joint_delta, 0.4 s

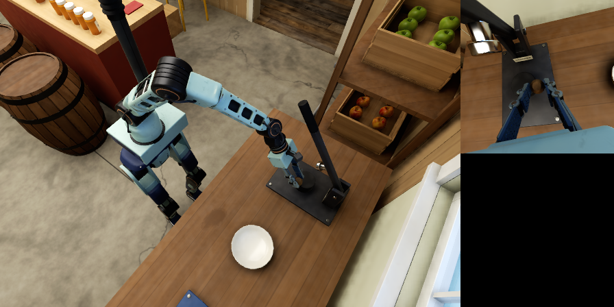R joints -1 39 28 102 -72 26 76, 642 203 115, 54 5 -84, 9 -100 0, 34. Torso joints 441. Camera 716 -279 1047, -33 39 -86, 80 60 -3

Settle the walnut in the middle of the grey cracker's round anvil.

R453556500425504524487495
